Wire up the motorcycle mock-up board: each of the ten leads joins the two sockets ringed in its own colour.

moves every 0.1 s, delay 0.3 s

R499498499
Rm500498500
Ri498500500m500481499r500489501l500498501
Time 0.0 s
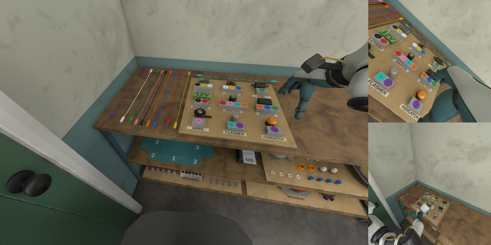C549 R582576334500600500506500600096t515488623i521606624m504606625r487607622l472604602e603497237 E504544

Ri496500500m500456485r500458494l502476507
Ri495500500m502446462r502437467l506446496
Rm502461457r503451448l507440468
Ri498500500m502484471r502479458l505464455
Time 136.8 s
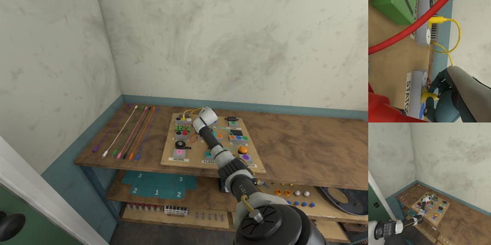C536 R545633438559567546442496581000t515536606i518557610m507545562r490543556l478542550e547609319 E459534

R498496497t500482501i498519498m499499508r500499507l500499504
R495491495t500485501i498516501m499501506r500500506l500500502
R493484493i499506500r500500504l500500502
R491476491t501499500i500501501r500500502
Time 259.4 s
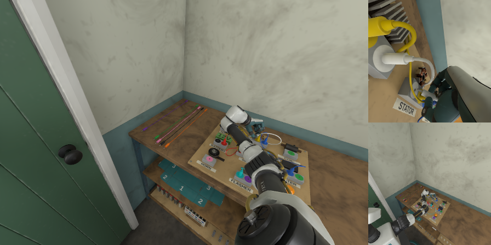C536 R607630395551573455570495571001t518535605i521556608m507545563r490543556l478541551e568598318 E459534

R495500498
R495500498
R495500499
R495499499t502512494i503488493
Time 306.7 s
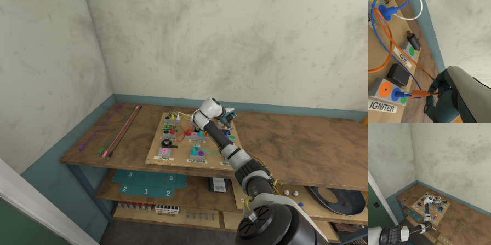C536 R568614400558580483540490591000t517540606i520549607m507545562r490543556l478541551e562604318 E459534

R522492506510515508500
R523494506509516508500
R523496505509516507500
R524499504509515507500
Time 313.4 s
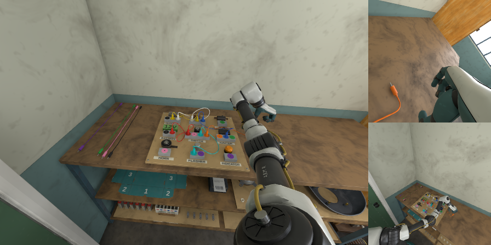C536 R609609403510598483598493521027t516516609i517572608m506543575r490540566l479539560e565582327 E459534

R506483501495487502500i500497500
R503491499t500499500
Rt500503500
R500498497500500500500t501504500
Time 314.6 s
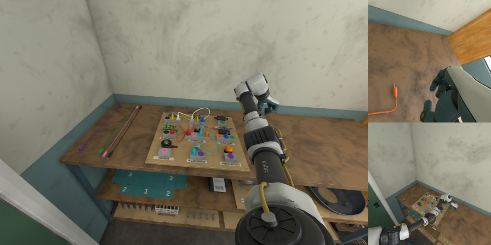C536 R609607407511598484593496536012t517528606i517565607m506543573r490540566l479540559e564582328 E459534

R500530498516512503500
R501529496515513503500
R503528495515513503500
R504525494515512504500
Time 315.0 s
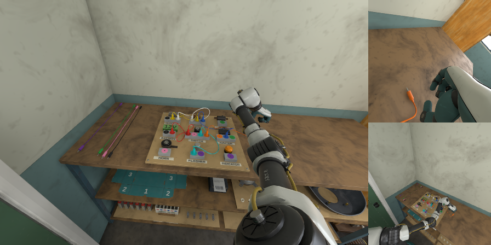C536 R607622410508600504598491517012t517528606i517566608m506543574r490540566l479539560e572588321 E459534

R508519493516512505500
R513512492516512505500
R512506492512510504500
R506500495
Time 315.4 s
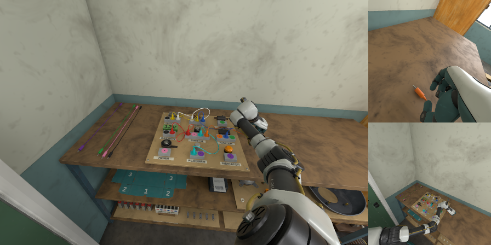C536 R609634409506597525600495497012t517527606i517566608m506543574r490540566l479539560e580589314 E459534

hold
hold
hold
R502501503501501500500
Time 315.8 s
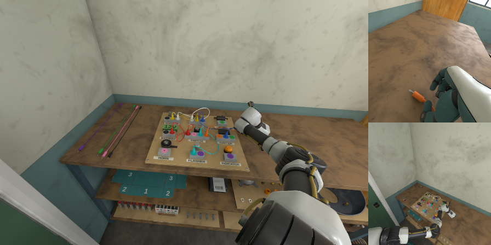C536 R613637408505593537599500485012t517527606i517566608m506543574r490540566l479539560e585585312 E459534

R504505509501502500500
R500510511
R497514506499500499500
R498515500
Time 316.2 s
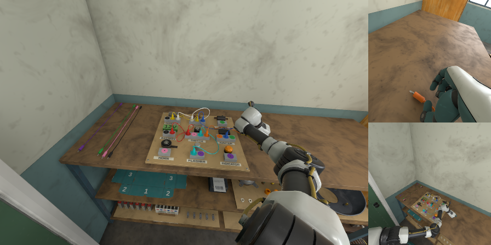C536 R614637410505592538599501484012t517527606i517566608m506543574r490540566l479539560e579591314 E459534

R499512497
R500508497
hold
Rt500500501
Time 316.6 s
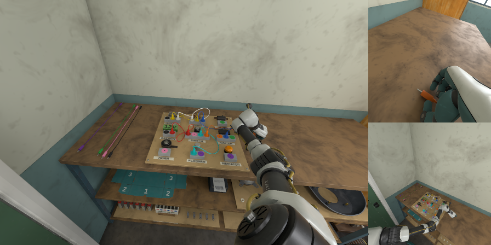C536 R614644412506593536599500484012t517527606i517566608m506543574r490540566l479539560e570596318 E459534

hold
hold
Rt500504501i500496501
hold
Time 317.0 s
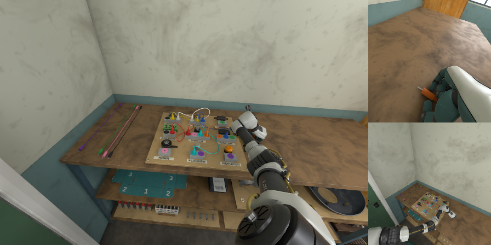C536 R614645413506593537599500484012t517528606i517566607m506543574r490540566l479539560e570596318 E459534

R499501497t500504500i501495500
Rt500503500i501495500
Ri501495500
Rt499502500i500495500
Rt499503500i500495500
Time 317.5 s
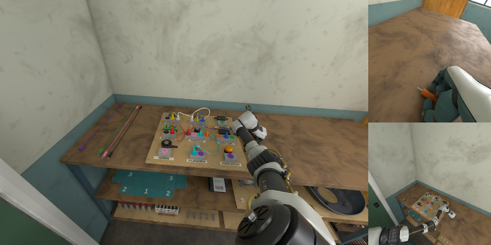C536 R614645413506593537599500484006t518531606i518562608m506543574r490540566l479539560e570596318 E459534

Rt499501499i500497498
Rt500507497i501493496m500500498r500500497l500500498
Rt501512494i502489493m500500497
R499498497m500500497r500500497l501500497
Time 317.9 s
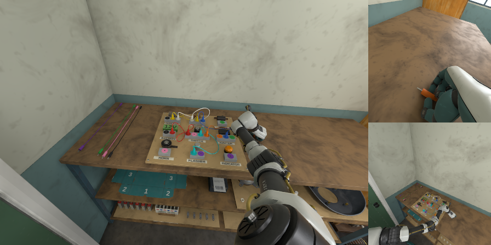C536 R614645413507593537599499484003t518533606i518558608m506543574r490540566l479539560e570596318 E459534

R500493497t501513494i502488494m500500497r500500497
R500485497t501512495m500500497r500500497l501501498
R500473497t501507497i500492496m500500497r500500497l500500498
R497467498499499499500t502505498i495495498m500500497r500500497l500500498
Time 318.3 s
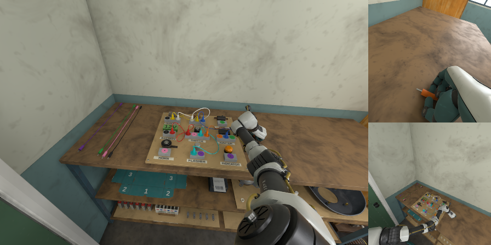C536 R614645412506593537599500484000t517535605i520557607m506543570r490540562l479539556e570596318 E459534

R491468499495494497500t503505498m500500497l500500498
R485471501492489494500t503505498m500500497r500501497l500501498
R483472501490486493500l500501498
R482474500490486493500i501494496m500501498l500501498
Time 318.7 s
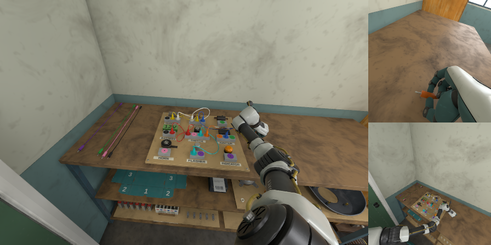C536 R613635413507593536599498485000t517535606i518557608m506543567r490540559l479540554e575592317 E459534

R482474499490487492500r499501499
R481475499490487492500
R480477498490486493500
R480479497490486493500m500501499r500502499
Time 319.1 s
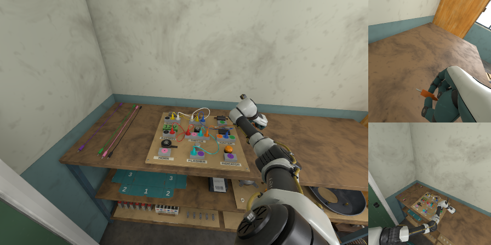C536 R606624413511597523599487506001t518534606i518557608m506544564r490541557l478541552e574590318 E459534

R480482495490487492500
R478486495490487492500
R478489495490487493500
R477491494490487493500
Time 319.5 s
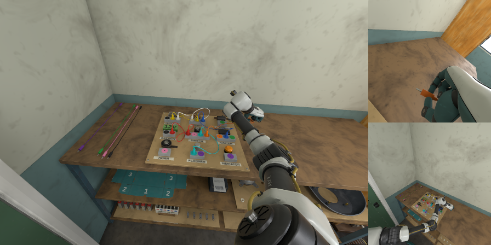C536 R598616413518598512594479528002t518534606i518557608m506545563r490543556l478541551e572591320 E459534

R477493493490486493500
R477493492490486493500
R477495492490487493500
R478496492490487493500
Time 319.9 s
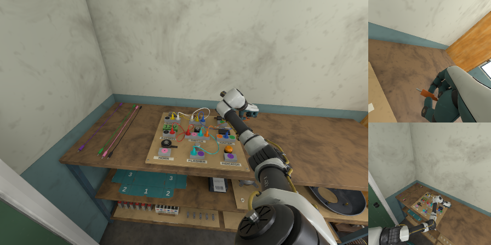C536 R589612410528596502584475549002t518534606i518557608m506545562r490543556l478541551e569593320 E459534

R478497492490487492500
R478499490489487492500t500507497i502493496l500501500
R478501490489487493500
R479502490490487493500
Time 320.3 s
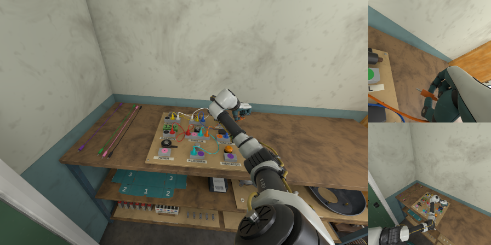C536 R580610407539592494569476568002t518534606i518557608m506545562r490543556l478541551e566597319 E459534

R480504490490487493500
R481506489489487493500
R482508489489487492500
R482509489489487492500
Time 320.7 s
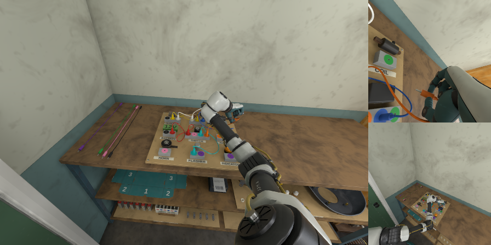C536 R571611404550586489552481583002t517534606i520557608m506545562r490543556l478542551e562602318 E459534

R482509489489488493500
R485512490490489494500
R492519493494494496500
R498523497
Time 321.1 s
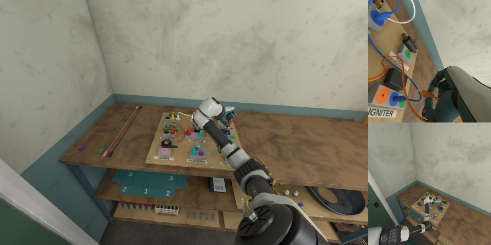C536 R564615399562577486533490594002t517534606i520557608m506545562r490543556l478542551e558608316 E459534

R500519499
R500512499
hold
R500500498
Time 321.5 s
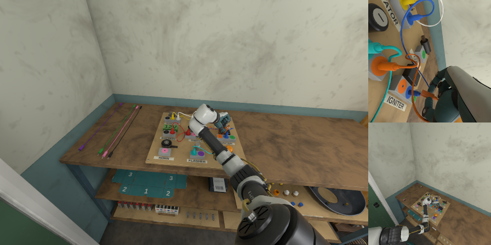C536 R561623398567573485525496597002t517534606i520557608m506545562r490543556l478542551e556612313 E459534

hold
hold
hold
hold
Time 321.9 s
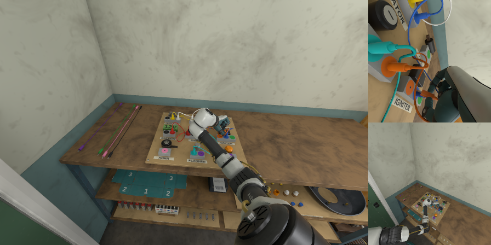C536 R561626397567573485525496597002t517534606i520557608m506545562r490543556l478542551e556613312 E459534

R500498500
hold
R500498500
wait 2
R501503499
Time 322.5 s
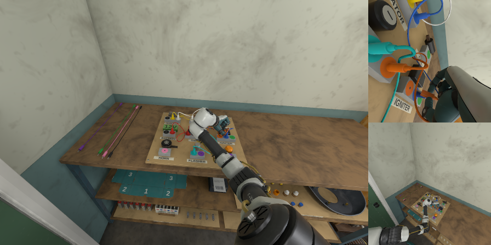C536 R561626398567573485525496597002t517534606i520557608m506545562r490543556l478542551e556613312 E459534

R502508500500499501500
R501509499
R500505499
R499502499
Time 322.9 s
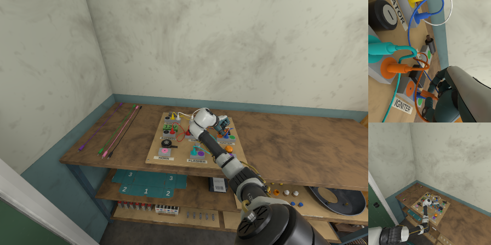C536 R562628398566573486525496597002t517534606i520557608m506545562r490543556l478542551e557613312 E459534

R498500499
R498499498
R498498498
R498498498
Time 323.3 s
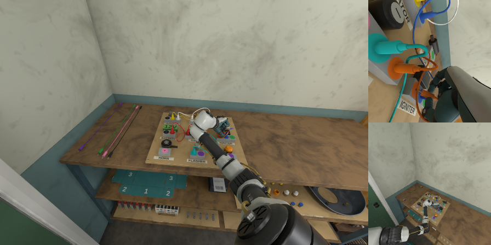C536 R561630399566574486525496597002t517534606i520557608m506545562r490543556l478542551e556614311 E459534

R497499498
R495499499
R494499500
R493499501t501508497i500491496
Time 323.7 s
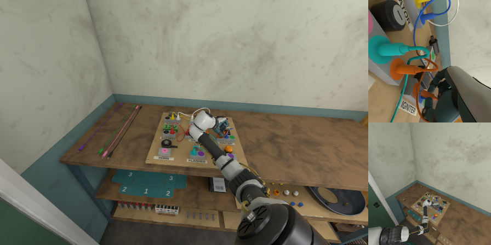C536 R561630398566574486525496597002t517534606i520557608m506545562r490543556l478542551e555614311 E459534

R493500501t502509496i501490495
R493500501t502511495i502489494
R493500500t502512494i502487493
Rt502514493i501486491
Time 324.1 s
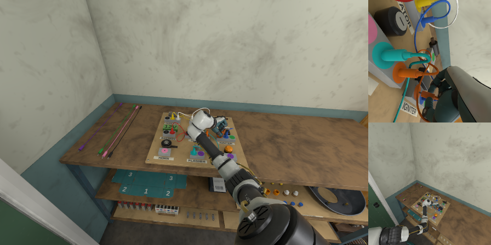C536 R558630399566574486525496597001t517535606i519557608m506545562r490543556l478542551e552615312 E459534

R498499498i499485490
Rt503514492
Rt502510495i500488493
Rt502507497i500491495
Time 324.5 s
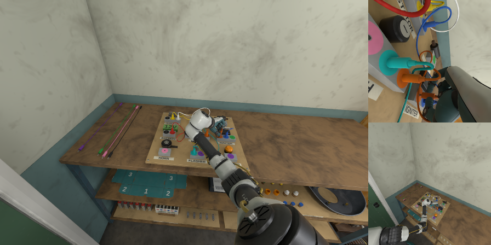C536 R557631399566574486525496597001t516535606i520557609m506545562r490543555l478542551e550615312 E459534

hold
R500498499t502510495i503489493m500500501r500500501
Rt502514492i503485490
R500500498
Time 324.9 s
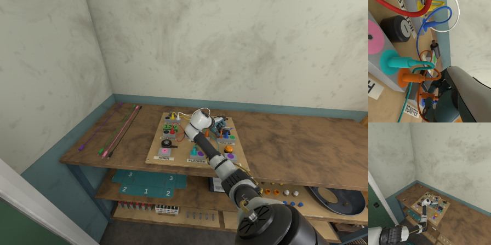C536 R557631399566574486525496597002t517535606i518557609m506545562r490543556l478542551e550615312 E459534

R500503498t503517490i501483488
R500506498t503516491i502483489m500500499r500500499
R500509498t503518489i503481487
R500510498500500500500t504521487i505479484
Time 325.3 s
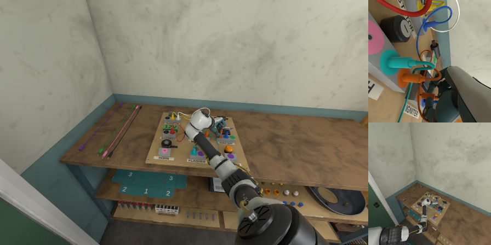C536 R557631399566574486525496597001t516535606i519557609m506545563r490543556l478542551e550616312 E459534

R501511497t505523485i506476482
R501511497t505526482i506474479
R501511498t506528480i507473477
R501513499
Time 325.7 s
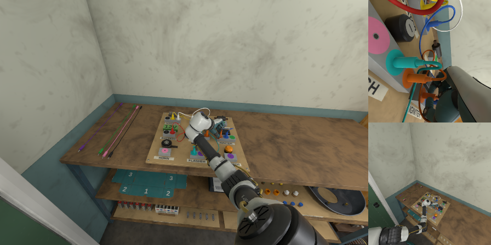C536 R557633400566574487525495597001t516535606i518557609m506545562r490543556l478542551e550616312 E459534

R500513498
R500513498
R501513498
hold
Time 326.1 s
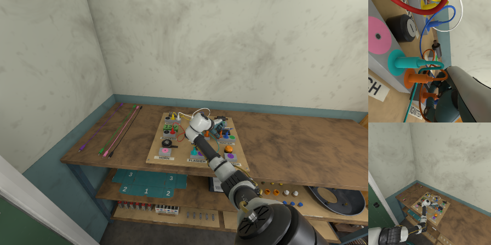C536 R557634401567574487525494597000t515536605i518559609m506545562r490543556l478542551e550617313 E459534

R501512499
hold
hold
R500505499
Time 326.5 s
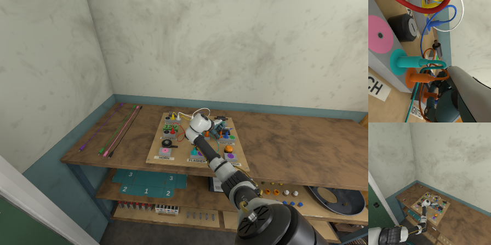C536 R557634401567574487525494597000t514536605i518559609m506545562r490543555l478542551e550617312 E459534

R500500499
R500496499
R500494499
R500497499
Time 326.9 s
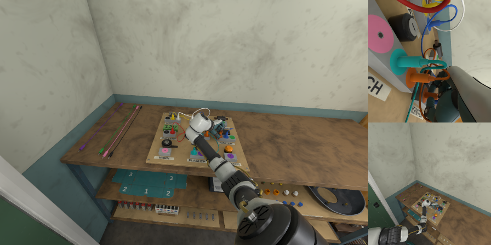C536 R557634400566574486525496597000t515536606i518558609m506545562r490543555l478542551e550616312 E459534

R500500499
R500501499
hold
hold
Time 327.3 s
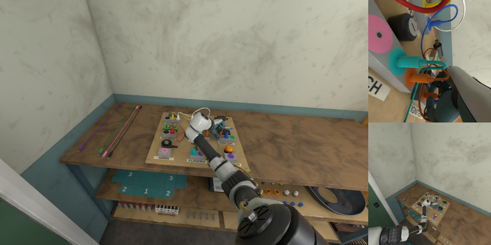C536 R557634399566574486525496597000t515537606i518558609m506545562r490543555l478542551e550616311 E459534

R500500499t506523484i506475480m500500501r500500501l501499501
Rt504510494i503489491m500499505r500498504l500500502
R499499499t501492501i499509498m500499506r500498507l501497505
R497497499t500483501i498517499m500498508r500498508l501498504
R495492500t499481501i496519499m500500505r500499507l500499503
R492485501t500484500i497510500m500500506r500499506l500500502
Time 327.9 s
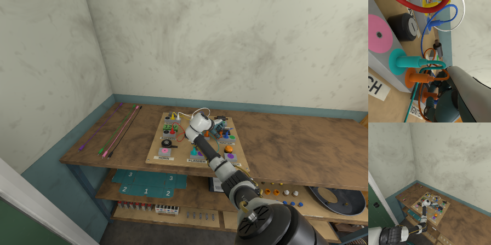C536 R557634400566573486525496597000t516536606i520558609m506544565r490542558l478542552e550616311 E459534

R489475501t501490499i499502500
R487467501t501494499m500500502r500500501l500500502
R488460501r500500499
R490457500t500498498
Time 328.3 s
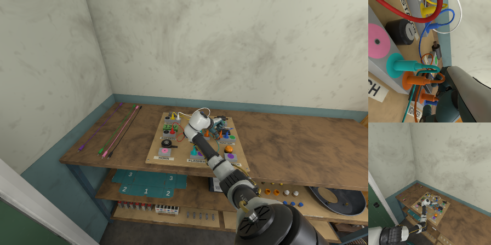C536 R554630400566574486525496597029t516516607i516576607m506543573r490540567l478540557e546615313 E459534

R493457499t500499498r500500499l501499501
R495460499t500499498
R497474498t500501498
Rt500502499
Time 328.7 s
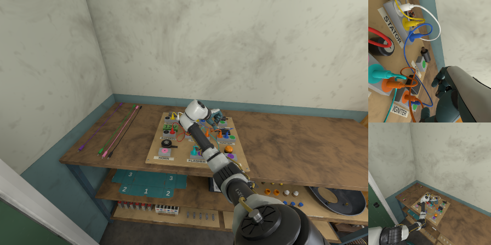C536 R550614401566574486524496597029t517515607i516575607m506543574r490540567l478540559e541611319 E459534

R500498499t500502500
hold
R499495499t500505500i500495500
R499478500501500499500
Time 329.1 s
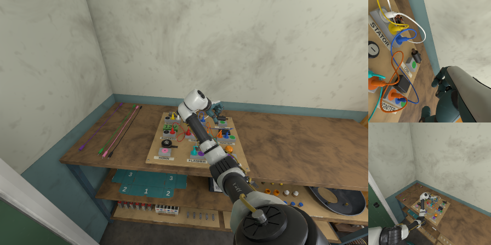C536 R549606401566574486525496597027t517518606i516575607m506543574r490540566l479539559e539608321 E459534

R499458501501500498500t500504500i500495500
R499448500501500497500i500495500
R499447498501499497500
R500448497501499498500t500503500
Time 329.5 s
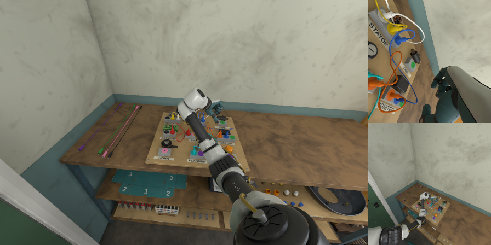C536 R549598402567573487525495597020t517522606i517570608m506543574r490540566l479539559e537605324 E459534

R501451496501500498500t501503500i500499500
R501469496t501504500
R500488497t501502499i501496499m500500499r500500499
Rt500501500i500499500m500501500r500501500
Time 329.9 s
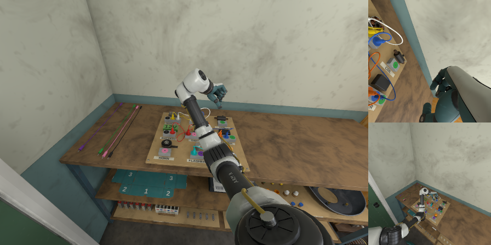C536 R549578401569571488524493597016t516525607i517567608m506543574r490540566l479539559e530595330 E459534

R500498499t500503499i501496499m500500499r500501499
Rt500500501i500502500m500500501r499500500
Rt500499500r499500500 B505502500
Ri499502501 B514506500
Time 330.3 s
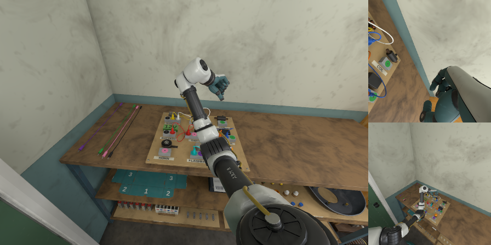C536 R549574401570570488524493597012t517527606i518565607m506544574r490540566l479539559e529594331 E459534

B524511500
Rr501500500 B533515500
B539517500
B541518499
